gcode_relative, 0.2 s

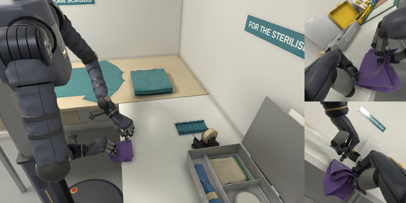R 247 -92 878, 71 -2 -70, 70 -2 71, 1, tips 15 35 125, 22 51 126, 3 50 126, -13 47 122, -28 49 109. L 316 -47 884, 19 -29 -94, -51 79 -34, 0, tips 21 -45 81, 17 -48 125, 6 -44 74, -10 -40 67, -22 -39 60. Base. Camera 236 -794 1611, 23 80 -56, 96 -28 -1

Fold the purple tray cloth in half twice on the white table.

T1 G91 G1 X0.5 Y0.4 Z-0.8 A0.0 B-1.0 C-0.2 S0.0
T2 G91 G1 X0.2 Y0.2 Z-3.7
